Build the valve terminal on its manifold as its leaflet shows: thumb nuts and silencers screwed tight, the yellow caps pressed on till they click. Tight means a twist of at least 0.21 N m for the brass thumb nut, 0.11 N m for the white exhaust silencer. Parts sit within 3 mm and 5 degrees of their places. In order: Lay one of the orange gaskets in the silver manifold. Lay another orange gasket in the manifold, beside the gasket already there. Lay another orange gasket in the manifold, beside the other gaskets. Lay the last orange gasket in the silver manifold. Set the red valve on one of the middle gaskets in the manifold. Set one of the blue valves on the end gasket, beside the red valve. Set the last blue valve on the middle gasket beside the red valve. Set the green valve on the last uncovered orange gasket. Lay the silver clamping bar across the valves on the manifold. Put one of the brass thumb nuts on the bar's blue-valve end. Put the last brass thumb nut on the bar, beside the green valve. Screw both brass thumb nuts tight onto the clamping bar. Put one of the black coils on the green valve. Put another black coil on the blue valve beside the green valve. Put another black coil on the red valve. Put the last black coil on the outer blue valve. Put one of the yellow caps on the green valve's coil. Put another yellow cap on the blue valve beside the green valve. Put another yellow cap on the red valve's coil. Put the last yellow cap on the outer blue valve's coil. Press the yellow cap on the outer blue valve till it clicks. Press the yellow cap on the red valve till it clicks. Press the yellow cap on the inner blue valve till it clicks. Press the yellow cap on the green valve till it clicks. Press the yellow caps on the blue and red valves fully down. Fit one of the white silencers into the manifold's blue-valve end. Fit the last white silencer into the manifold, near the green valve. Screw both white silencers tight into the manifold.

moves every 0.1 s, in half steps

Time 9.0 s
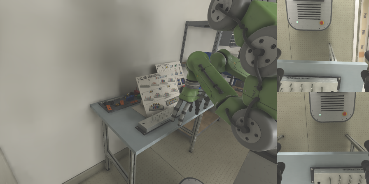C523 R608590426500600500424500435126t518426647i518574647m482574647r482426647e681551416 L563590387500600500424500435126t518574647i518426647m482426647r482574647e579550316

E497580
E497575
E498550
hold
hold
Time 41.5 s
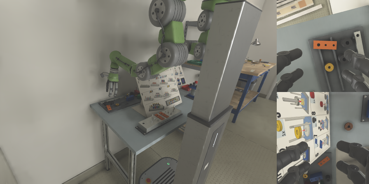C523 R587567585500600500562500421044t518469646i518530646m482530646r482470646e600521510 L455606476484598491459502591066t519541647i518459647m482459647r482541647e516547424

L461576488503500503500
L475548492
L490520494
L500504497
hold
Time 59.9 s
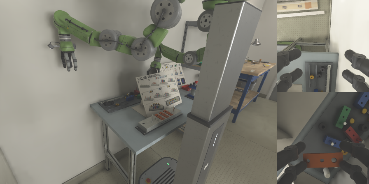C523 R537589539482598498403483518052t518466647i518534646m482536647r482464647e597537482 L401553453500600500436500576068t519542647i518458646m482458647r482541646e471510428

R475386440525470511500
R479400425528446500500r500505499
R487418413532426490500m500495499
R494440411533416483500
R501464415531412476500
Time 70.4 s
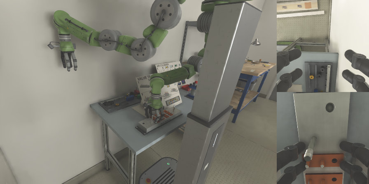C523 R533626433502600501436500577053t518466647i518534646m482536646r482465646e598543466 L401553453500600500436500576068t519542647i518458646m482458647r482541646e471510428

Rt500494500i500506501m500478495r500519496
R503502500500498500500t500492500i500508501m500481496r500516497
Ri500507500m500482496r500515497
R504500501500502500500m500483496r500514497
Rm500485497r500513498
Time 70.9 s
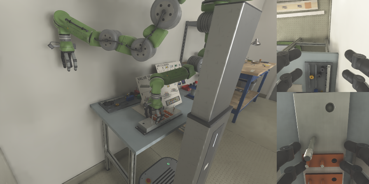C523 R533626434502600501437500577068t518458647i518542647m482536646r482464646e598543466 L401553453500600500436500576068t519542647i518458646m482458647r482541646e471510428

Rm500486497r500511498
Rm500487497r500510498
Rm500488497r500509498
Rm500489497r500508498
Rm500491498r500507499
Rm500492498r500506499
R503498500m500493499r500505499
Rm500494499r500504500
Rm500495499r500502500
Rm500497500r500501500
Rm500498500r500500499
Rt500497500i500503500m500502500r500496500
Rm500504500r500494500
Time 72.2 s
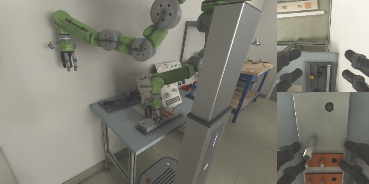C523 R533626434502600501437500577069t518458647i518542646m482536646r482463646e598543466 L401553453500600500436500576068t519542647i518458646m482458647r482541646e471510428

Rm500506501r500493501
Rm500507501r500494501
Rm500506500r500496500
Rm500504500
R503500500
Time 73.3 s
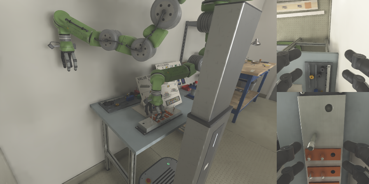C523 R533621434502600501437500577064t518459647i518539646m482539647r482460646e599541466 L401553453500600500436500576068t519542647i518458646m482458647r482541646e471510428

Rt500499500i500503500m500503500r500498500
hold
hold
hold
R502470501500502500500t500503500i500497500m500497500r500503500
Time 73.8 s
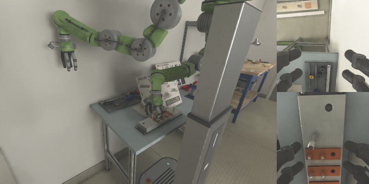C523 R533621434502600501437500577067t518459647i518542646m482542647r482459646e599541466 L401553453500600500436500576068t519542647i518458646m482458647r482541646e471510428

R500438506500510500500t500509500i500491500m500491500r500509500
R497420519500538500500t500512500i500488500m500488500r500512500e509488508
R495416535500570500500t500512500i500488500m500488500r500512500
R491426545500588500500t500504499i500495499m500495499r500505499
R489438548501594498500t500515496i500478494m500478494r500521494
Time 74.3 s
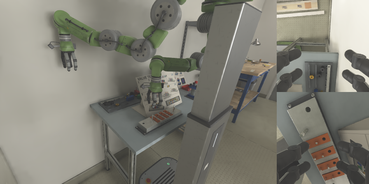C523 R531601440501600499477501597042t518472647i518529646m482529647r482471646e602537468 L401553453500600500436500576068t519542647i518458646m482458647r482541646e471510428

R489444548501598498500t500503500i500497500m500496500r500503500
R489444548503598500500t500508499i500489498m500488498r500511498
R490446549504598501500t500496502i500506503m500506503r500494503
R490446549506598505500
R491446548508598512500
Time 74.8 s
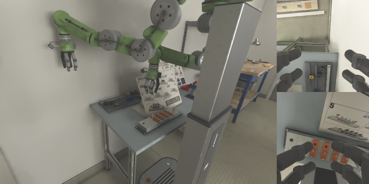C523 R527586454499600500564500577030t518477646i518523646m482522646r482478646e603535469 L401553453500600500436500576068t519542647i518458646m482458647r482541646e471510428

R491446548511596517500
R492450550510596519500m500501500
R489452551506598521500
R488456552502598520500
R486460554499596520500
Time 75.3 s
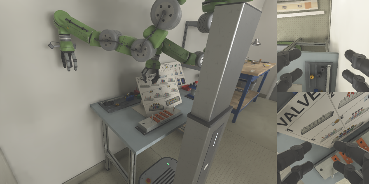C523 R523573468487598513599514496034t518475647i518525647m482525647r482476647e604536470 L401553453500600500436500576068t519542647i518458646m482458647r482541646e471511428

R486464554496594520500
R487466557495594522500
R485470558492594522500
R485476558489592522500
R484480560488592521500
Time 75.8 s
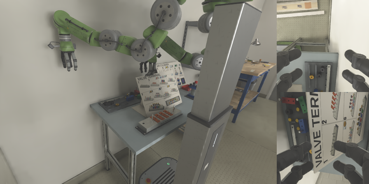C523 R518564484482596519553526420034t518475647i518525647m482525647r482475647e598539470 L401553453500600500436500576068t519542647i518458646m482458647r482541646e471511428

R483486564486592520500e467498509
R480492567483592517500e466490513
R479498569480592515500e459490521
R478510576481592513500
R477522583480592512500e453506531
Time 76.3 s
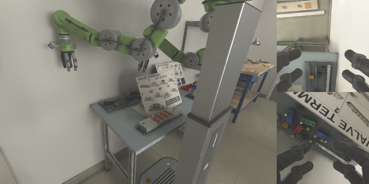C523 R512563503485597518467512406034t518475647i518525647m482525647r482475647e588539475 L401553453500600500436500576068t519542647i518458646m482458647r482541646e471510428

R478542591479588506500
R480562598479578500500
R484580594480558493500
R489594585481538489500
R494602576485520490500
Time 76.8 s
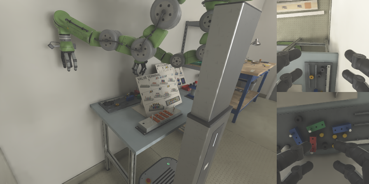C523 R507579526496600506418500442034t518475647i518525647m482525647r482475647e573542489 L401553453500600500436500576068t519542647i518458646m482458647r482541646e471510428

R498606568491508495500
R500606562
R499602557
R500586547
R500564534
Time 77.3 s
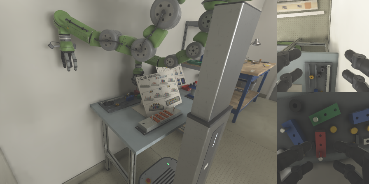C523 R505610545501600499414501448034t518475647i518525647m482525647r482475647e567546500 L401553453500600500436500576068t519542647i518458646m482458647r482541646e471510428

R501536517
hold
hold
hold
hold
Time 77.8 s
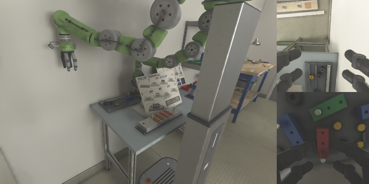C523 R505614547500600500415500448034t518475647i518525647m482525647r482475647e567546501 L401553453500600500436500576068t519542647i518458646m482458647r482541646e471510428

R503524500
R502548501
R502554501500502500500
R503548500
R504538498
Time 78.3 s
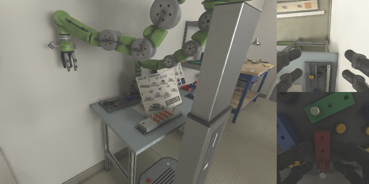C523 R505625547501600500414501449034t518475647i518525647m482525647r482475647e565546502 L400553453500600500436500576068t519542647i518458646m482458647r482541646e471510428

R504524498
R504510498
hold
hold
hold
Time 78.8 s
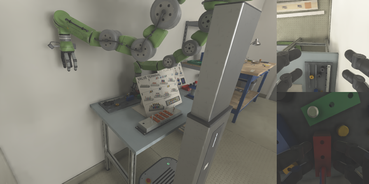C523 R505629547500600500414500448034t518475647i518525647m482525647r482475647e565547502 L401553453500600500436500576068t519542647i518458646m482458647r482541646e471510428

Rt500503500i500497500m500497500r500503500
Rt500505500i500495500m500495500r500505500
Rt500505500i500495500m500495500
Rt500505500i500495500m500495500r500505500
Rt500503499i500496499m500496499r500504499
Rt500508497i500488496m500488496r500512496
Rt500514494i500480491m500479491r500520491
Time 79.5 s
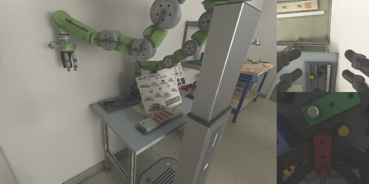C523 R505629547500600500414500448021t518482646i518519646m482519646r482481646e565547502 L401553453500600500436500576068t519542647i518458646m482458647r482541646e471510428

Rt500515494i500477490m500477490r500522490
hold
Ri500479491r500521491
R503492500
R503470497
R503446490
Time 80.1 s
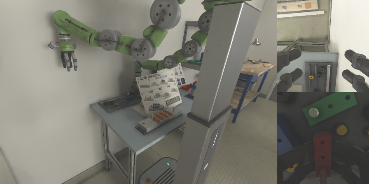C523 R505627547500600500414500448020t518482646i518518646m482518646r482482646e566547501 L401553453500600500436500576068t519542647i518458646m482458647r482541646e471510428

R505418478
R508396465
R509384458
R509380455500500500500
R509380455508500506500
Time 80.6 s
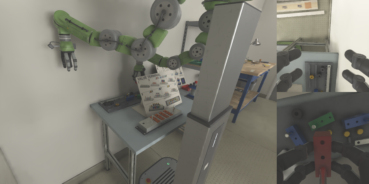C523 R507596537498600502414499449020t518482646i518518646m482518646r482482646e571547494 L401553453500600500436500576068t519542647i518458646m482458647r482541646e471510428

R510380451515500513500
R515382445518500515500
R519386437520498514500
R525398427518498513500
R532410415515498513500
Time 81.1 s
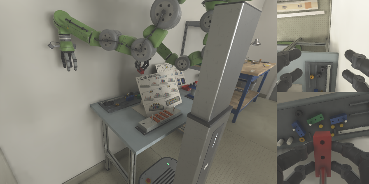C523 R511566520483597520415496447020t518482646i518518646m482518646r482482646e581545482 L401553453500600500436500576068t519542647i518458646m482458647r482541646e471510428

R543432403511498509500
R549456392507496504500
R553484387506496502500
R555508387504496501500
R553532390500496497500
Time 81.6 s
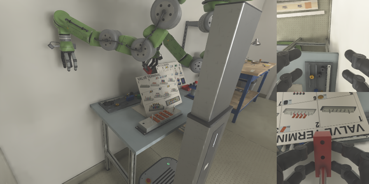C523 R523559493478594526417496444020t518482646i518518646m482518646r482482646e600544471 L401553453500600500436500576068t519542647i518458646m482458647r482541646e471510428

R549552395495496493500
R544570404491494489500
R540582411487494487500
R534592419485496487500
R532598425483496486500
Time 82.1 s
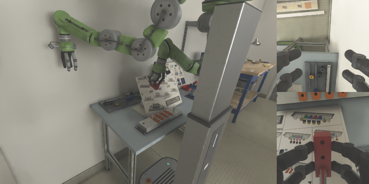C523 R534578467485597518419499441020t518482646i518518646m482518646r482482646e610553471 L401553453500600500436500576068t519542647i518458646m482458647r482541646e471510428

R531602429479494482500
R529602431475494479500
R527600434480496483500
R527596437486496488500
R525580445491496495500
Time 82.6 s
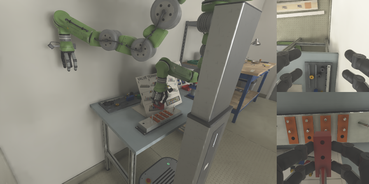C523 R542609447501600501422501437020t518482646i518518646m482518646r482482646e612564472 L401553453500600500436500576068t519542647i518458646m482458647r482541646e471510428

R520560457
R512534476499498502500
R506510492499498502500
hold
hold
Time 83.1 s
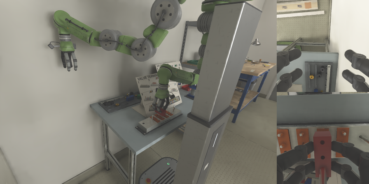C523 R544615443500600500423500436020t518482646i518518646m482518646r482482646e613565473 L401553453500600500436500576068t519542647i518458646m482458647r482541646e471510428

R501508498
R501514498
R503512500
R503508500
R503508500
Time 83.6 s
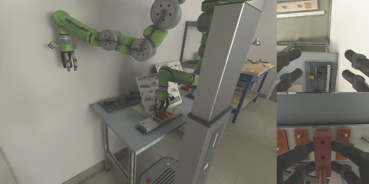C523 R544618443500600500423500436020t518482646i518518646m482518646r482482646e614565473 L401553453500600500436500576068t519542647i518458646m482458647r482541646e471510428

R503506500
R503504500
hold
hold
hold
R503508500
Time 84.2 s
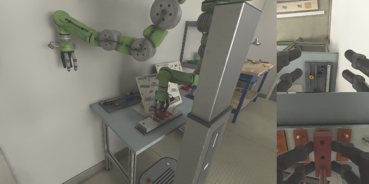C523 R544619443500600500423500436020t518482646i518518646m482518646r482482646e614565473 L401553453500600500436500576068t519542647i518458646m482458647r482541646e471510428

R503518500
R501514498
hold
R503500500
hold
Rt500511496i500484494m500484494r500516494
Rt500504499i500494499m500494499r500506499
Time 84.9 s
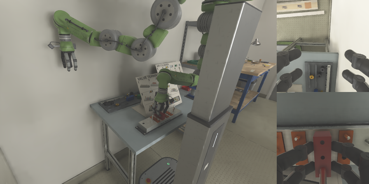C523 R544621443500600500423500436021t518482646i518518646m482518646r482482646e614566473 L401553453500600500436500576068t519542647i518458646m482458647r482541646e471510428

R503498500t500499500i500501500m500501500r500499500
Rt500499500i500501500m500501500r500499500
Rt500498500i500502500m500502500r500498500
Rt500498500i500502500m500502500r500498500
Rt500496500i500504500m500504500r500497500
Rt500497500i500503500
Ri500503500m500503500r500497500
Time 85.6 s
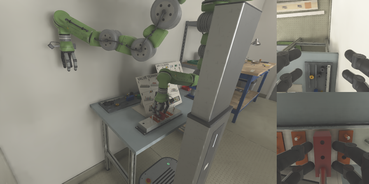C523 R544621443500600500423500436031t518476646i518523646m482523646r482477646e614566473 L401553453500600500436500576068t519542647i518458646m482458647r482541646e471510428

Rt500499500m500502500
Rt500499500r500498500
Ri500501500m500501500
Rt500499500
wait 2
R502470504500498500500t500494500i500506500m500506500r500494500
R500436513500494500500t500489500i500512500m500512500r500489500
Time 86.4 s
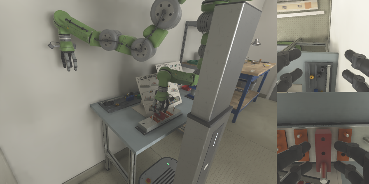C523 R544617444500600500424500435040t518472646i518527646m482528647r482472646e614565473 L401553453500600500436500576068t519542647i518458646m482458647r482541646e471510428

R495412535500482500500t500484500i500516500m500516500r500484500
R489400556502470501500t500483500i500518500m500518500r500482500
R486398569512464507500
R487398575525460513500
R485396577528460513500
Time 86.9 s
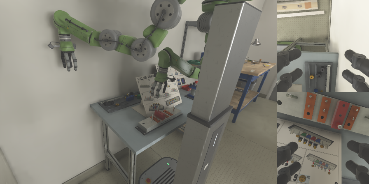C523 R540590461492599509447504415078t518453646i518547647m482547647r482453646e613559472 L401553453500600500436500576068t519542647i518458646m482458647r482541646e471510428

R486396579528460510500
R485400584528460508500
R484406588526458503500
R479414597523458498500
R477426606519458495500
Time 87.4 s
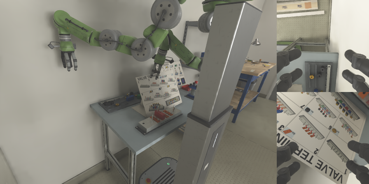C523 R534564486482595524483521404078t518453646i518547646m482547647r482453646e612546470 L401553453500600500436500576068t519542647i518458646m482458647r482541646e471510428

R475444614519458493500
R472462620519460493500
R474490624515460489500
R477518624510458485500
R482546618504456480500
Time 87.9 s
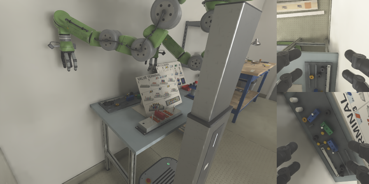C523 R527561515482595527520530407078t518453646i518547646m482547647r482453646e599541473 L401553453500600500436500576068t519542647i518458646m482458647r482541646e471510428

R488570608498456477500
R494588594494456476500
R499600582491458477500
R504608574485458477500
R506612568482458477500
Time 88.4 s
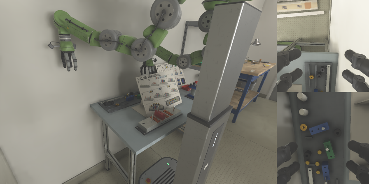C523 R525589541499599510564508424078t518453646i518547646m482547647r482453646e586543486 L401553453500600500436500576068t519542647i518458646m482458647r482541646e471510428

R507612563487460484500
R507608558492462491500
R508592543498472496500
R507570526502482501500
R504538511
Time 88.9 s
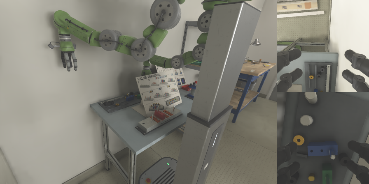C523 R526614553505600504582498443078t518453646i518547646m482547647r482453646e579546497 L401553453500600500436500576068t519542647i518458646m482458647r482541646e471510428

R503512503503498503500
hold
hold
R503524500
R503548500
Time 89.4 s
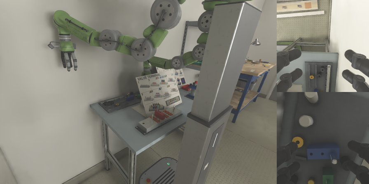C523 R526618553504600505582499443078t518453646i518547646m482547647r482453646e579547497 L401553453500600500436500576068t519542647i518458646m482458647r482541646e471510428

R504554501
R503548500
R504540498
R503526500
R503512500
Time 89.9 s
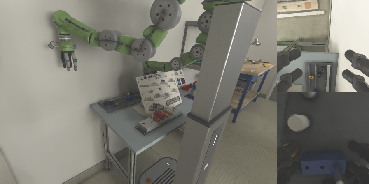C523 R526629553504600505582499443078t518453646i518547646m482547647r482453646e578549498 L401553453500600500436500576068t519542647i518458646m482458647r482541646e471510428

hold
hold
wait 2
Rt500506500i500495500m500495500r500505500
hold
Ri500495500m500495500r500505500
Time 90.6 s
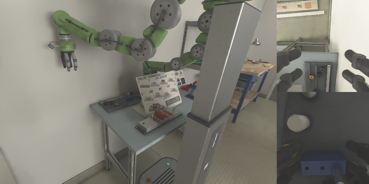C523 R526629553504600506582500443070t518458647i518544646m482544647r482456646e578549497 L401553453500600500436500576068t519542647i518458646m482458647r482541646e471510428

Rt500504500i500495500m500495500r500505500
Rt500503500i500494500m500494500r500506500
Rt500509499i500486499m500485499r500515499
Rt500514497i500479496m500476496r500523496
Rt500499500i500502500m500497500r500502500
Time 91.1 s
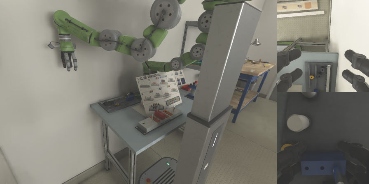C523 R526629553504600506582500443041t518470645i518527645m482542647r482459647e578549497 L401553453500600500436500576068t519542647i518458646m482458647r482541646e471510428

Rm500497500r500502500
R503496500t500491502m500496500
R503482497500498500500r500504500
R501458493500492500500m500494499
R498430480500480500500r500505500
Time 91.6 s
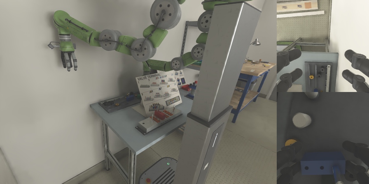C523 R526623552504600506585500447062t518461647i518539646m482542647r482458647e579549496 L401553453500600500436500576068t519542647i518458646m482458647r482541646e471510428

R495404462500464500500m500493499r500506500
R493388450500450500500
R492382444500444500500m500493500r500507499
R492378441504442501500r500508499
R492378441512442507500m500492500
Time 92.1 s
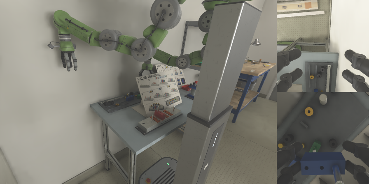C523 R523591538497599511600503493062t518461647i518539646m482542647r482458647e585543487 L401553453500600500436500576068t519542647i518458646m482458647r482541646e471510428

R493380440518442510500r500509499
R496384434519440508500m500491499
R498390425520438504500m500490499r500509499
R501398412521436500500r500510499e531478466
R505416397520436498500m500489499e530494470
